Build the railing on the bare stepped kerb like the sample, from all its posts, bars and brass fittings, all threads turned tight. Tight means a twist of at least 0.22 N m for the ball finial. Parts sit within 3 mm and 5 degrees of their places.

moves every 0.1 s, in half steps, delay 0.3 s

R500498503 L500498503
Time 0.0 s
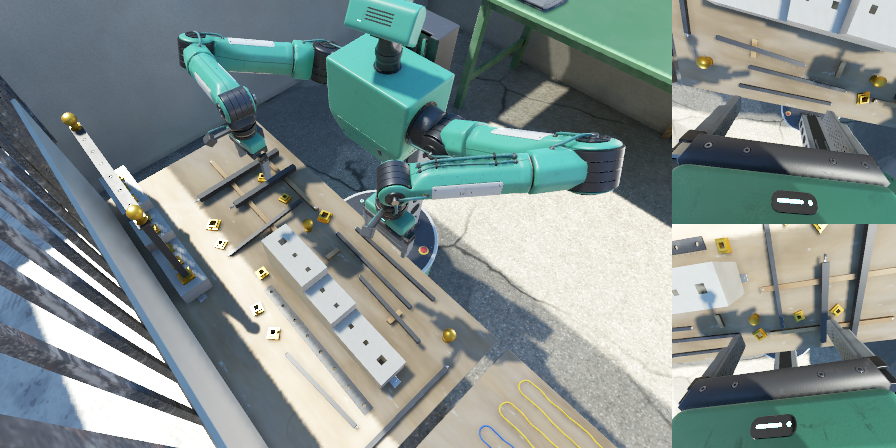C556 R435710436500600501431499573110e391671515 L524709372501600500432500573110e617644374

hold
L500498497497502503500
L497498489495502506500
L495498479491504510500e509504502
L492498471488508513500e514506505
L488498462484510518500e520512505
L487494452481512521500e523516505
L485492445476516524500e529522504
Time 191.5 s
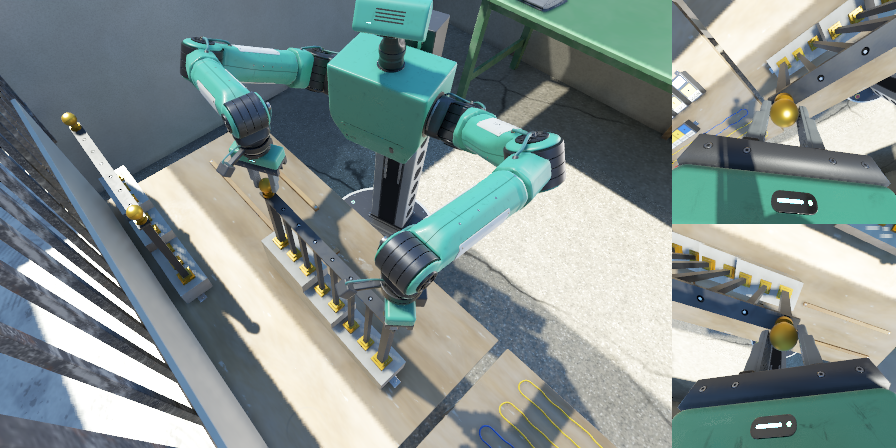C556 R453682394500600501415500553035e410648474 L521682313500600500526500596035e590643375

R499500504500616500500 L499498504500616500500
R499500504500614500500e517470511 L499498504500614500500e495514490
R500500506500614500500 L499498504500616500500
R500500506500616500500 L500498506500616500500
R499500504501618499500e526470507 L499498504500616500500
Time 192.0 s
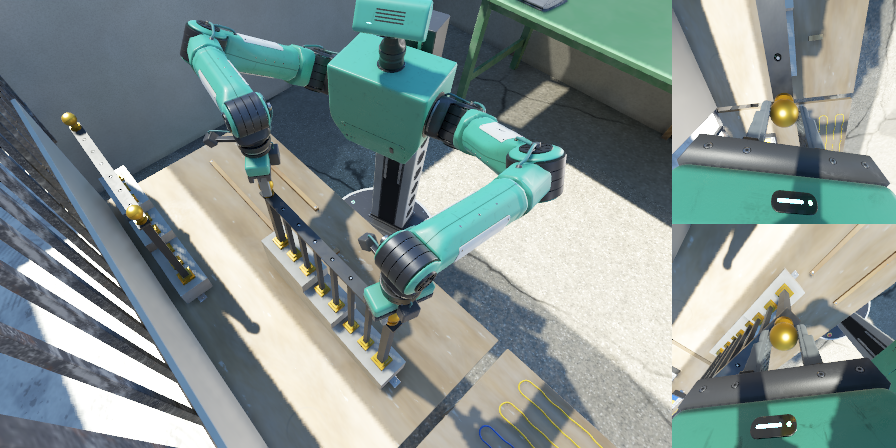C556 R453682394500600500510500600035e414639478 L521682314500600500598500519035e591647372

R499500504501616499500 L500498503500616500500
R500500506501616499500 L502498504500616500500e494512492
R500500506501616499500 L500498506500616500500
R502500504501614499500e536468505 L499500504500616500500
R502500504501618499500 L499500504501618499500
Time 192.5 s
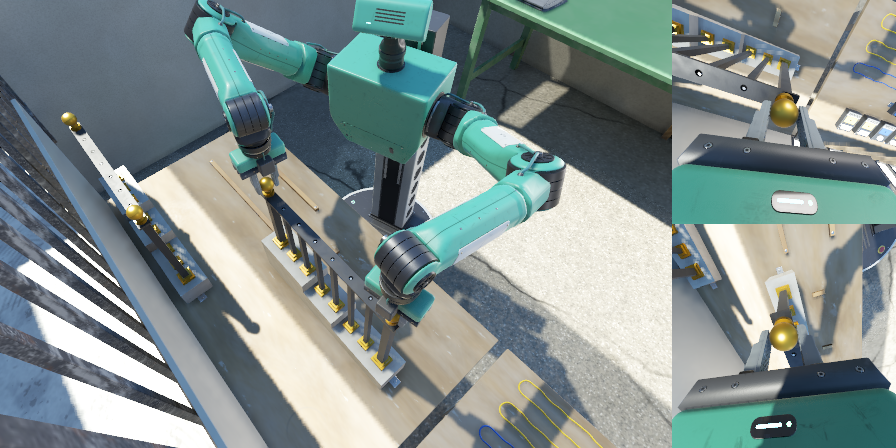C556 R453682395500600500589500546035e419632481 L521683314500600500569500428035e591651371

R500500503500618500500 L502500504501616499500e491510495
R500500503500616500500 L500500503501618501500
R500500503500614500500e524486498 L500500503501616501500
R501500501501616501500e507502493 L500500503501614499500
R500500503503616500500e501506490 L500500503501616499500
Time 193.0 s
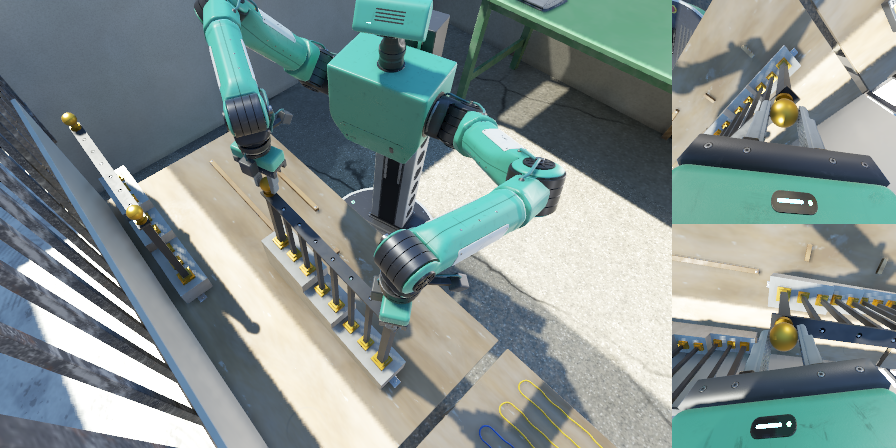C556 R453682395501600501573500432035e430621485 L521683314500600500456499410035e592654369

R499500504501616499500e500504492 L499500504501616499500
R499500504501616499500e497506492 L502500504500616500500
R500500503503616500500e501504490 L502500504500618500500
R500500503503610500500 L500500503499610499500
R502500504501566499500 L500500503499566499500
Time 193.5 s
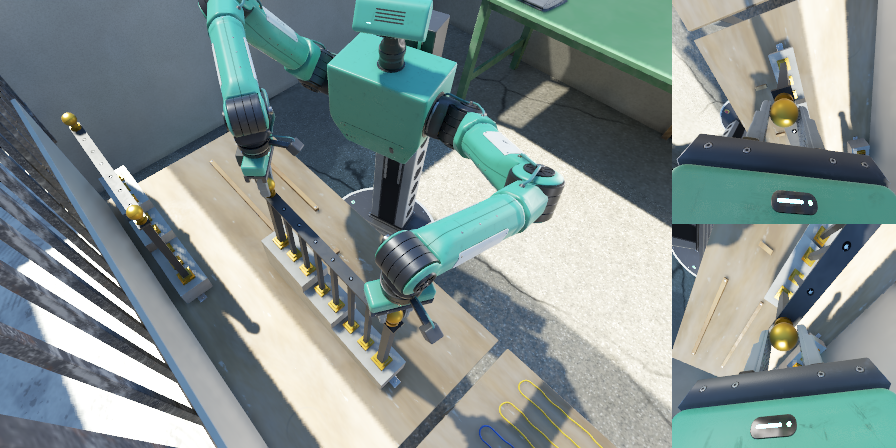C556 R453682395501600500483500401035e431620485 L521683314500600500401500488035e592657368

R502500504501524499500 L500500503500524500500
hold
hold
hold
R500500503501500499510 L500500503500498500510
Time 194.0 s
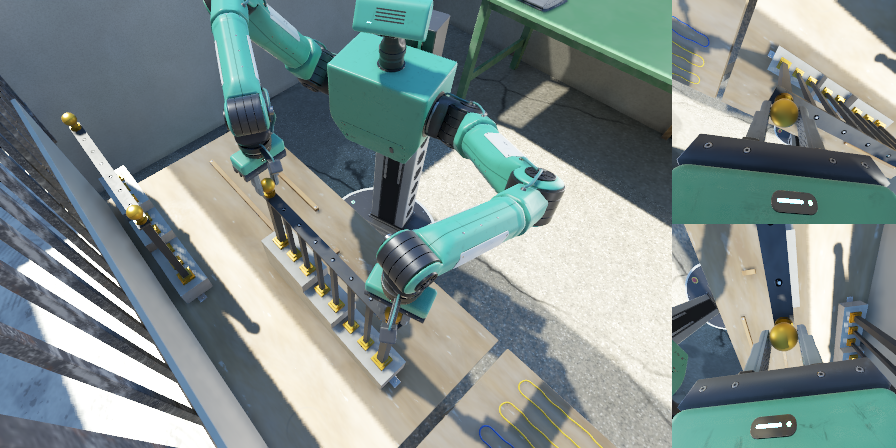C556 R453682395501600500428501431035e434618485 L521683314499600500413500549035e592659367

R500500503500492500500 L500500503500490500500
R500500503500450500500 L499498504500450500500
R499498504500406500500 L499496504499406499500
R497498506500388500500 L497496506499388499500e490486505
R497498506500388500500 L497496506500386500500
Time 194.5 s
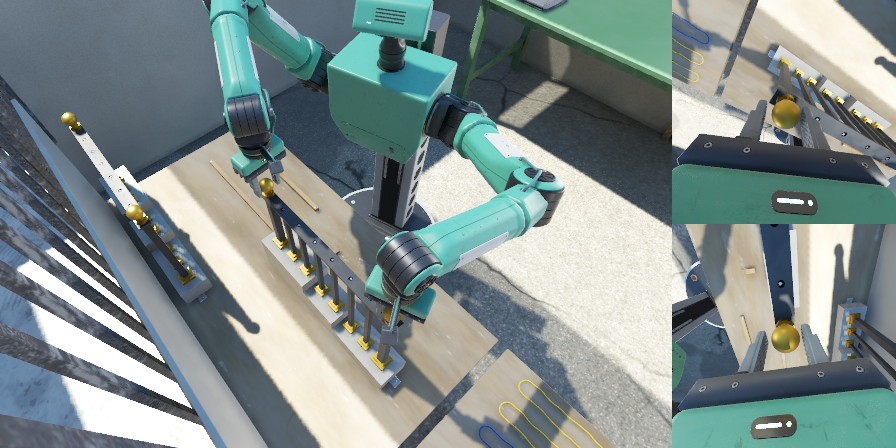C556 R453682394500600501433501425045e434619485 L521683314499600500409499542045e592659367

R499498504500384500500 L499496504500382500500
R500498503500384500500 L501498501500382500500
R500498503500386500500e472534483 L500500503500384500500e494490503
R500498503500386500500 L500498503500384500500
R500498506500386500500 L500496506499384501500
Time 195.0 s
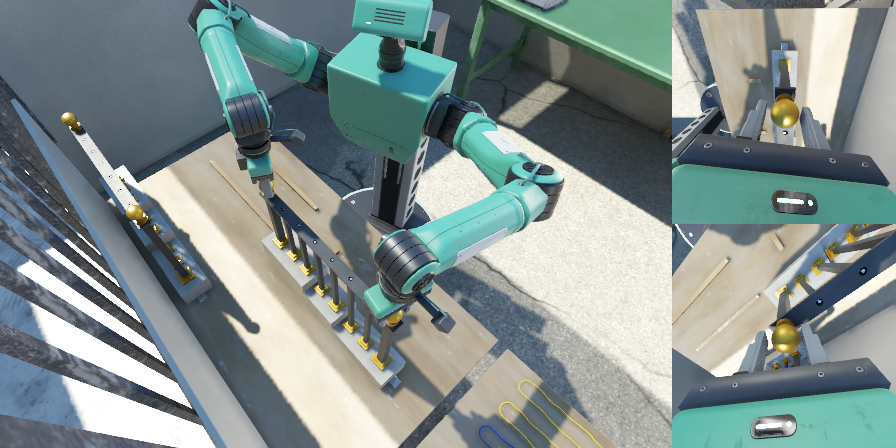C556 R453682395500600501543501410045e421630482 L521683314501600500427500432045e591656368

R499500504500384500500 L499496504499382501500
R500500503500384500500e482534484 L500498503500384500500e492488506
R500500503500384500500 L500498503500384500500
R499498504499386501500 L499496504500384500500
R499498504499384499500 L499498504500384500500
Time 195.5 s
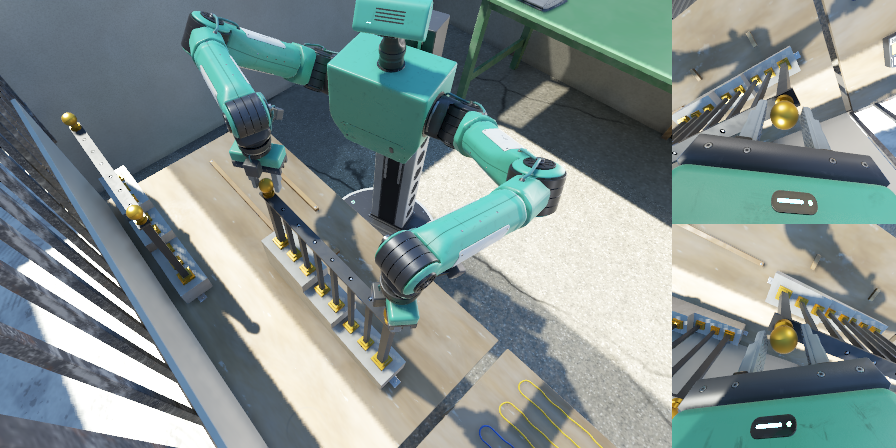C556 R453682395500600501599500486045e415637478 L521683314500600500517500401045e592654369

R499498504500384500500e487532485 L500498503499382499500e489486506
R499500501500384500500 L500498503499382499500
R500498503500384500500 L499496504500382500500
R500500503500386500500e492528485 L500498503500384500500
R500500503500386500500e500508494 L500498503500384500500
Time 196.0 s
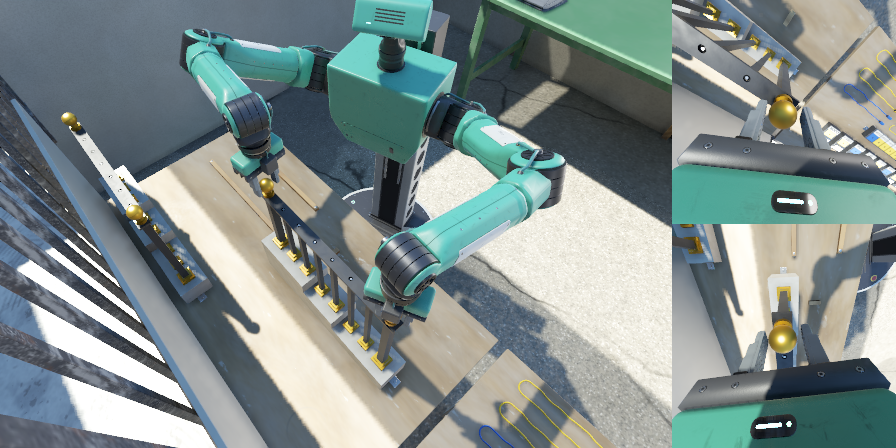C556 R453682395500600500557500582045e411646475 L521683313500600500596500472045e592650371

R500498503500386500500e501502496 L502498504500386500500e489484509
R500496503500384500500e501504496 L502496504500386500500
R500498503500384500500e501502496 L499496504499384499500
R500500503500386500500e500508494 L499498504499382499500
R500500503499394501500e501500499 L500498503500392500500
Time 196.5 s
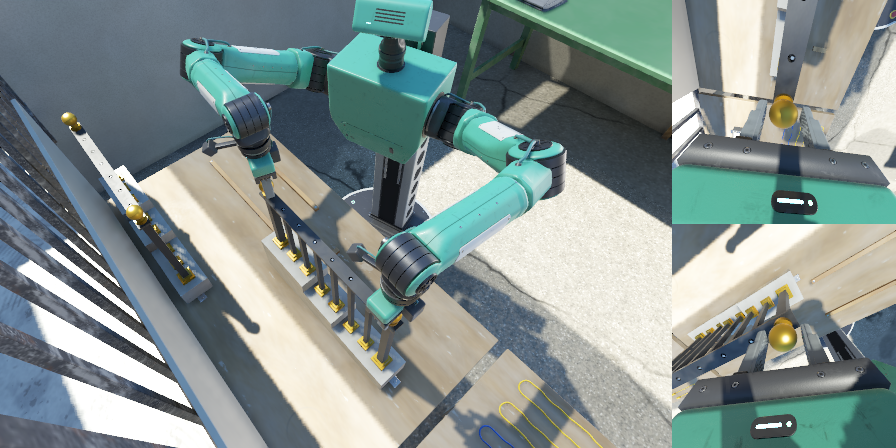C556 R453682395500600500453500588045e409650473 L521683314500600500568500573045e591646373

R500498503499434501500 L500498503500434500500
R500496503500478500484 L502498504500478500484
hold
R500500503500500500500
hold
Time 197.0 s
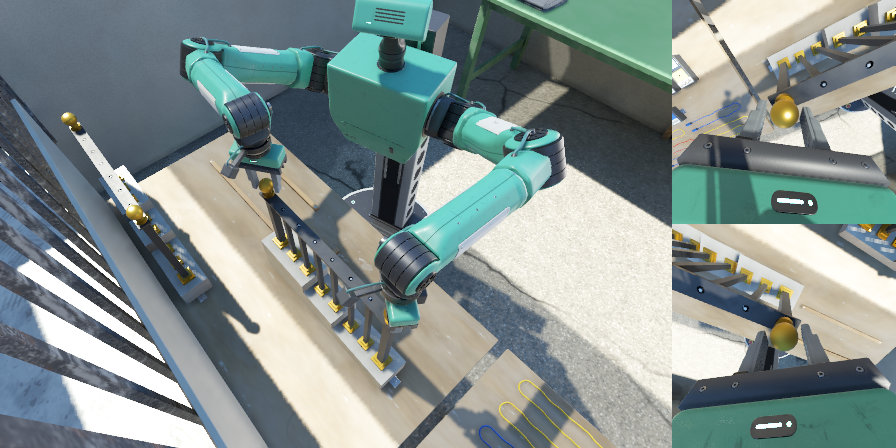C556 R453682394500600500403500523039e409650473 L521683314500600500489500599035e590641376

R499500504500508500500 L500498503500508500500
R499500504500550500500e506486505 L499498504500550500490
R500500503500594500490 L499498504500594500500
R502500504500614500500 L500498503500612500500
R500500503500614500500e515472511 L500498503500614500500
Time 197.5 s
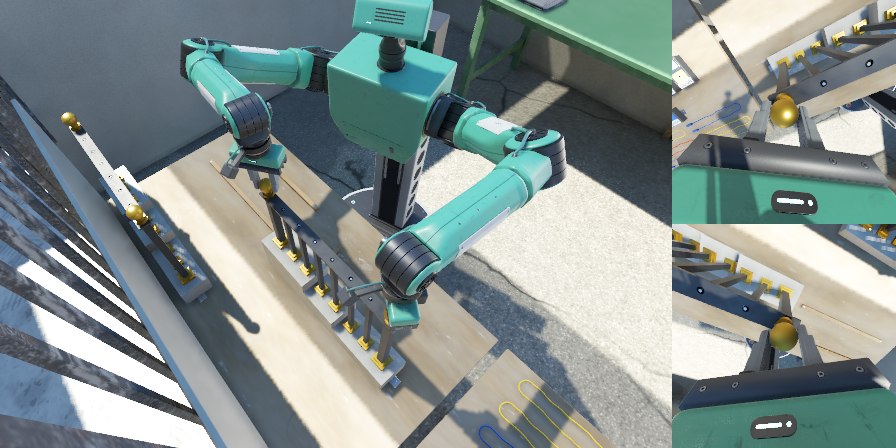C556 R453682394500600500407500538035e410649474 L521683314500600500505500600035e590642376

R499500504500616500500 L499498504500616500500
R499500504500618500500 L499498504500618500500
R499500504500616500500e517470511 L499498504500616500500e492514490
R499500504500616500500 L499498504500616500500
R500500506500618500500e522468509 L500498506500618500500
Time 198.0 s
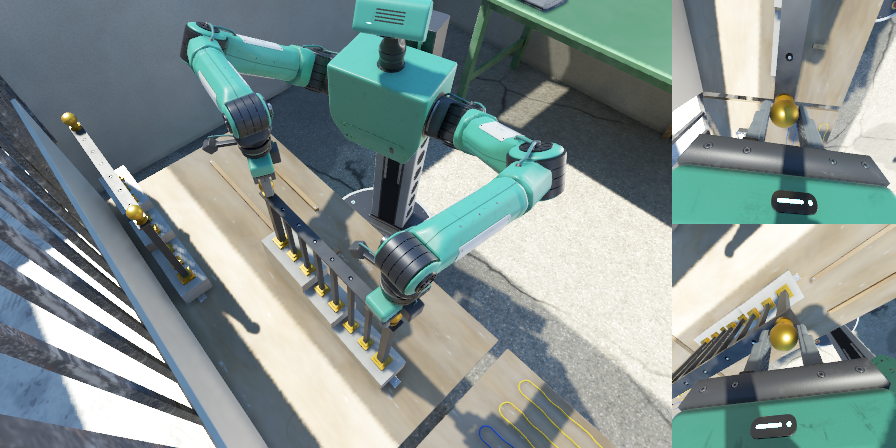C556 R453682394500600500480500598035e413642477 L521683314500600500586500551035e591646373

R500500506501616499500 L500498506501616499500
R500500506501614499500e529470507 L500498506501616499500
R499500504501614499500 L499498504500616500500
R500500503501618499500 L500498503500618500500e493512493
R502500504500618500500 L500498503500616500500
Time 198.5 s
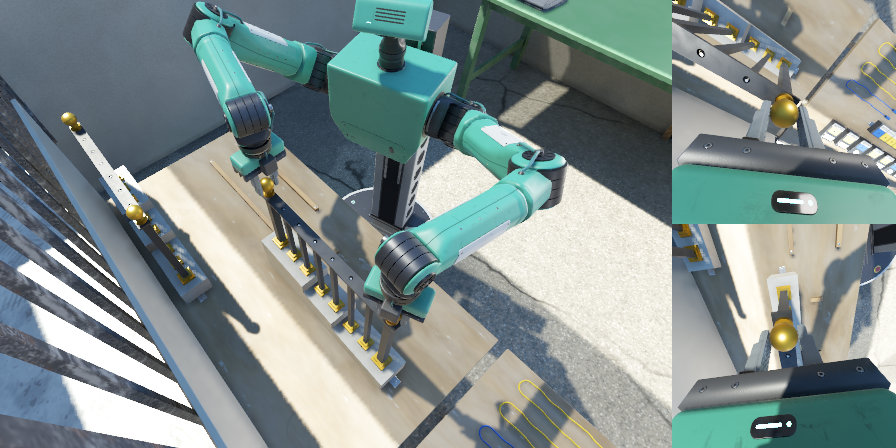C556 R453682395500600500585500553035e419631481 L521683314500600500578500437035e592651370

R502500504500616500500e538468505 L500498506500616500500
R499500504500614500500 L500498506500616500500
R500500503500616500500e528482499 L500498503503616500500
R500500503500616500500e515492495 L500498503503614500500
R500500503501616499500e507500493 L502498504501616499500
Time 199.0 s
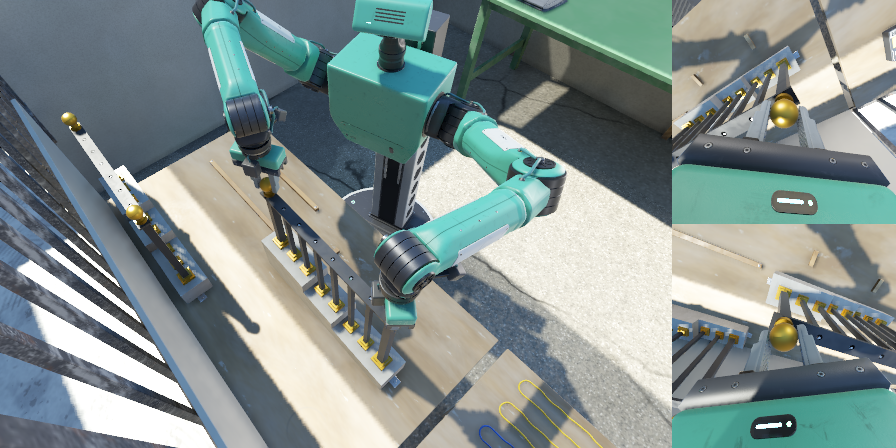C556 R453682395501600501585500447035e429622484 L521683314500600499477499403035e592654369

R500500503501614499500e500506492 L500498506500616500500
R500500503501616499500e495508490 L499498504501616499500
R500500506503616500500e497506492 L500498503501616499500
R500500506503616500500e510498492 L500498503501616499500
R502500504503608500500 L502498504500608500500
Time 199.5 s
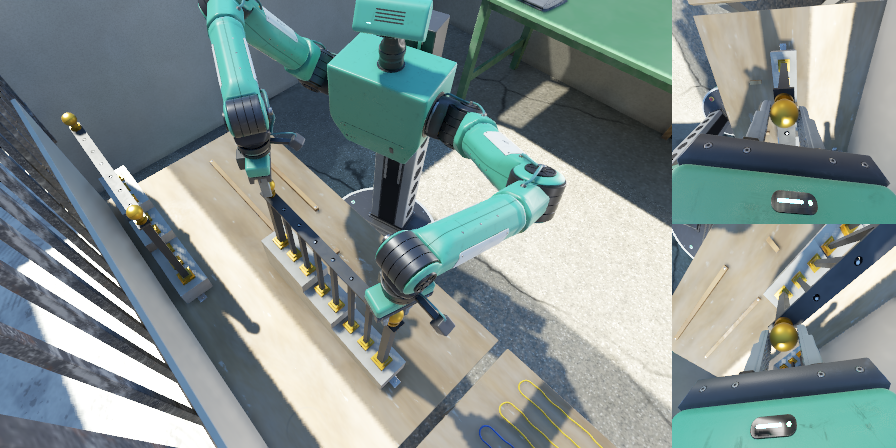C556 R453682394501600501502501400035e431621485 L521683314500600500406499465035e592657368

R500500503501566499500 L502498504500568500500
R500500503501524499500
hold
L497498503499500499500
hold
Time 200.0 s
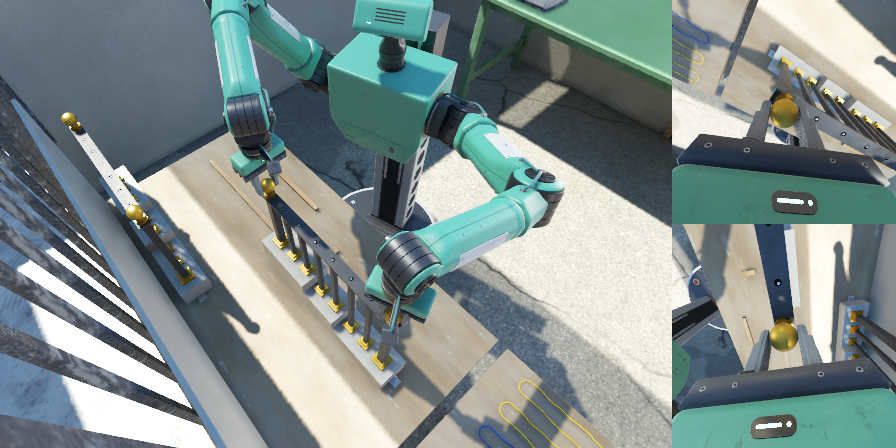C556 R453683394501600501425501433035e435618485 L522683314500600500412499548035e592659367

hold
hold
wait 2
R502500504500500500510 L500498503500500500510
R500500506500492500500 L500498503500492500500
R499498504500450500500 L499498504500450500500e493492502
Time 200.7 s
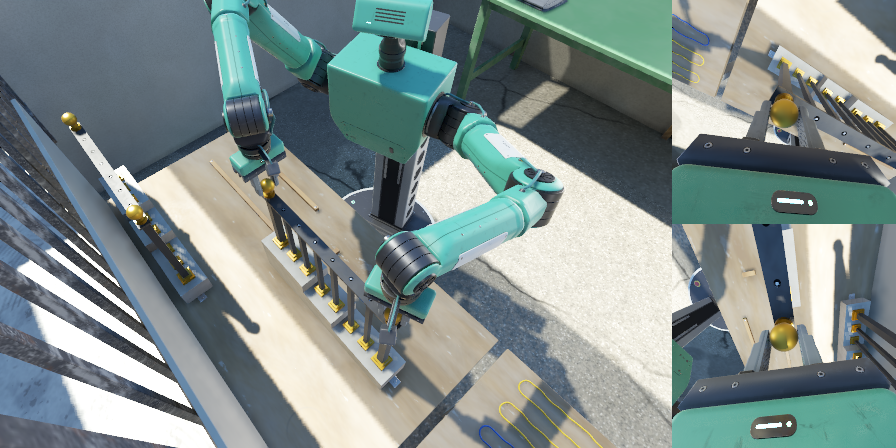C556 R453683394501600501425501434035e435618485 L521683314500600500412500548034e592659367

R497496503500406500500 L499496504499408499500
R497498503500388500500 L499496504499390499500
R499498504500384500500 L499498504500384500500
R500498503500384500500 L499498504500382500500e493490505
R502498504500386500500 L502498504500384500500
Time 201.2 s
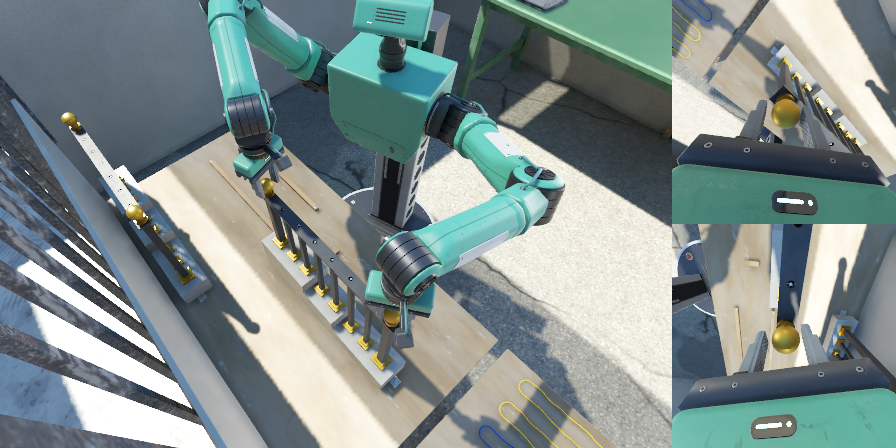C556 R453682395501600501464501407045e428623484 L521683314500600500400500504045e592657367

R500500506500384500500e471536484 L502496504499384501500
R499500504500384500500 L499498504499384501500
R500498503499384499500 L499498504500384500500
R497498503499386499500 L500498503500384500500e490488505
R497500503500386500500e482532484 L500498503500384500500
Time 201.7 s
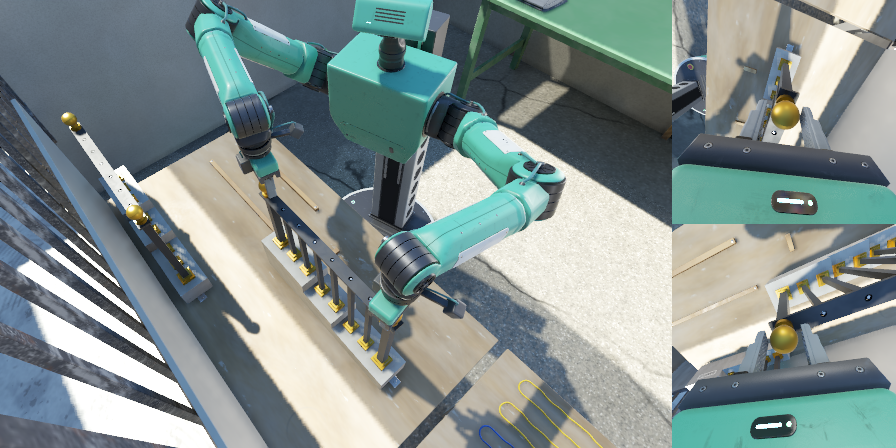C556 R453682395500600501559501419045e420631481 L521683314500600500443500418045e592655368

R502498504499384501500 L499496504500384500500
R502498504499384501500 L500496503500384500500
R499500504500384500500 L500498503499384499500
R497500503500382500500e488532484 L499500504499384499500e490486508
R499498501500382500500 L499498504500382500500
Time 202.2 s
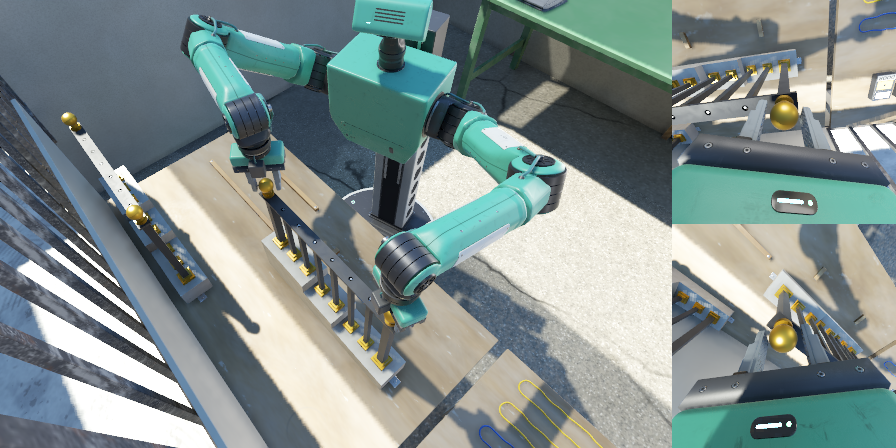C556 R453682395500600500599500516045e414640478 L521683314500600501548501412045e592652370

R502498504500384500500 L500496503500384500500
R502498504500384500500 L500498503500384500500
R499500501500386500500e494524486 L500498503500384500500e490484508
R499500501500386500500e501502496 L500496503499384499500
R500498503500382500500 L500496506499382499500
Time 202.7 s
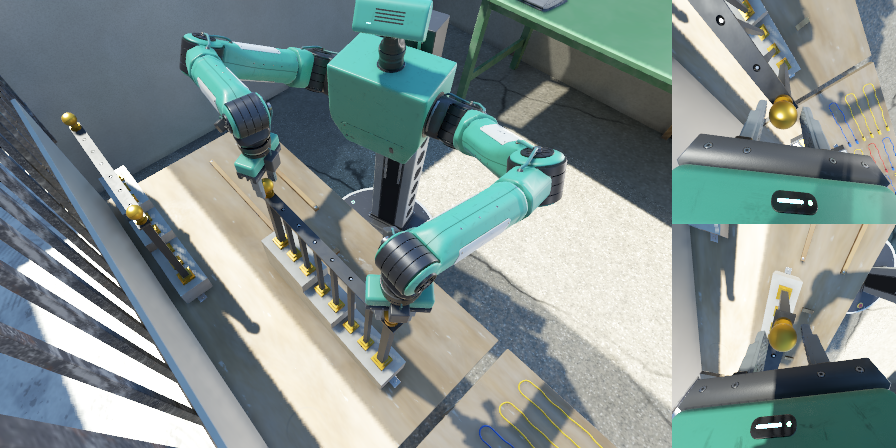C556 R453682395500600500529500596045e410649474 L521683314500600500600500504045e592649372

R502496504499384501500e503500497 L500496506500384500500
R500500503500386500500e503498497 L500498503500386500500
R500498503500392500500e501502496 L500498503500392500500
R500500503500432500500e504498498 L500498503500432500500
R499498504499478501484 L500498503500478500484
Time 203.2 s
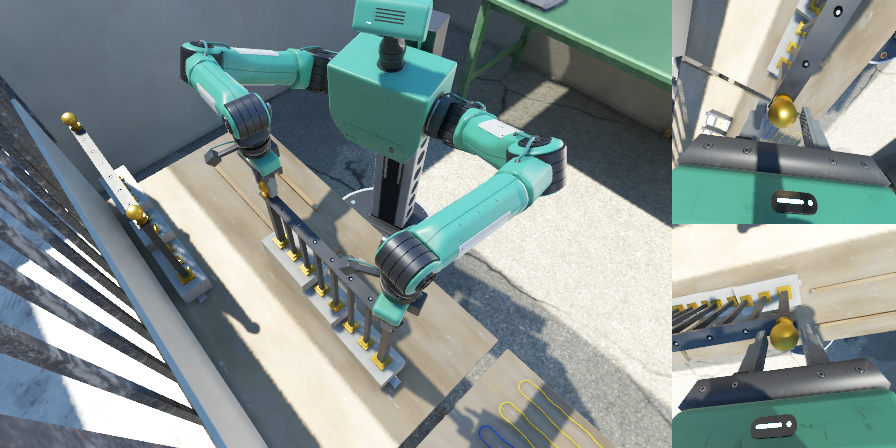C556 R453682394500600500428500569045e409651473 L521683314500600500541500591045e591644374

hold
R500498503500500500500e504496498
hold
R500498503500508500500 L500498506500508500500
R502498504500550500500 L499498504500550500500
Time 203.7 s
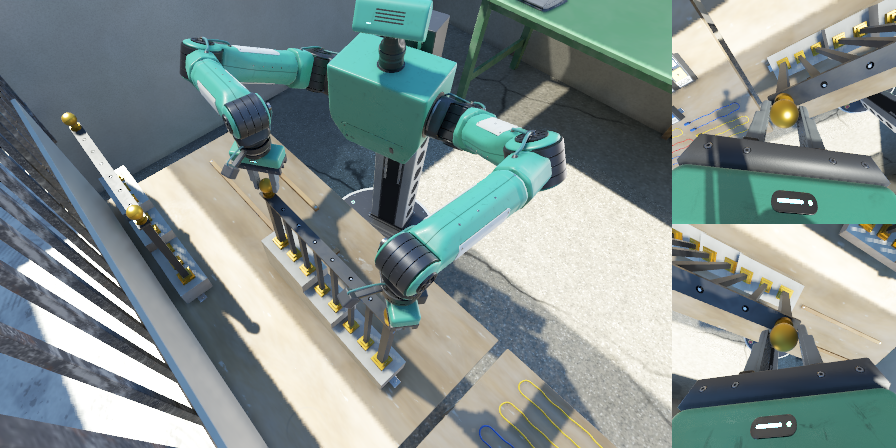C556 R453682395500600500403500524035e409650473 L521683314500600500490500599035e590642376

R502498504500594500490 L500498503500594500490
R500498503500612500500e512472511 L500498503500612500500
R499498504500616500500 L502498504500616500500
R499498504500616500500e515472511 L500498506500616500500
R499498504500616500500 L499498504500616500500
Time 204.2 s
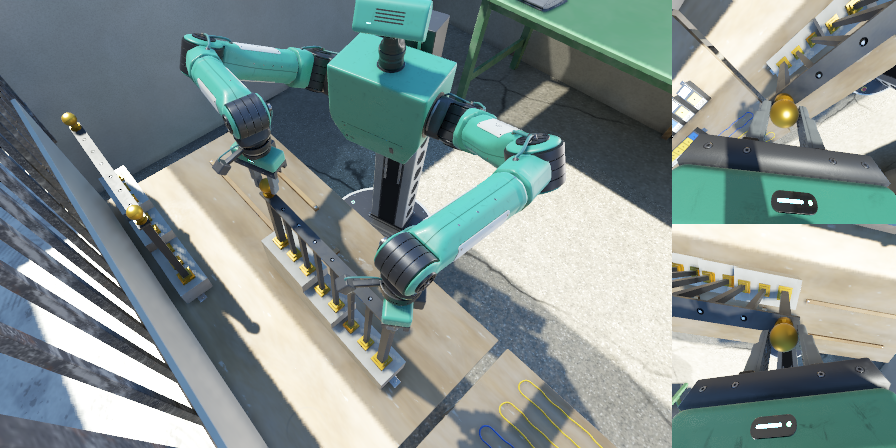C556 R453682395500600500418500557035e410647474 L521683314500600500526500596035e591644375

R499498504500616500500e519470509 L499498504500616500500e491514492
R499498504500616500500 L499498504500616500500
R500498506500616500500e524468509 L500498506500616500500
R500498506501616499500 L500498506501616499500
R500498506501616499500e530468506 L500498506501616499500
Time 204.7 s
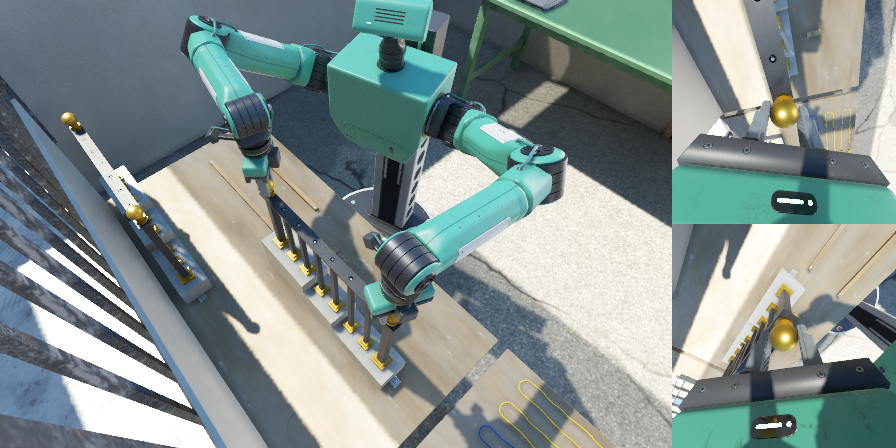C556 R453682394500600500514500599035e414638479 L521683314500600500598500520034e592648372

R500498506501616499500 L499498504500616500500
R502498504501616499500 L502498504501616501500
R502498504501618499500e538468503 L502498504501618501500e493510493
R502498504500614500500 L500498503501614501500
R502498504501614501500 L500498506501614501500
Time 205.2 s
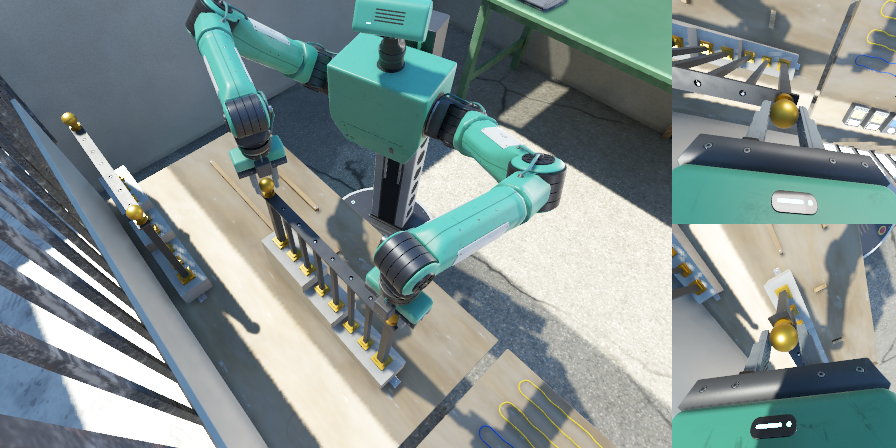C556 R453683395501600500595499531035e422629482 L521683314500600500562500421034e592652370

R500498503501616501500e525484496 L500498506503616500500
R499498501501616501500e507500493 L499498504501616499500
R499500504501616501500e502502491 L499498504501616499500
R499500504500616500500e501502493 L500498506501616499500
R499500504503616500500e504502493 L502498504501616499500
